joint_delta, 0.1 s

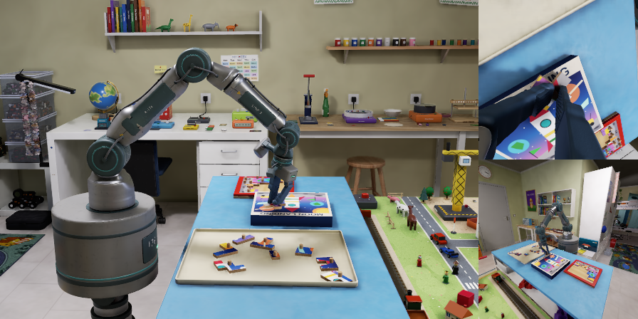R joints -10 39 94 13 58 -49, 560 139 884, -21 16 -96, -75 61 27, 10. Torso joints 137. Base. Camera 754 -1665 1475, -16 96 -24, 99 17 -1

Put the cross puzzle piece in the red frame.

R439492516530475578499 B500500500
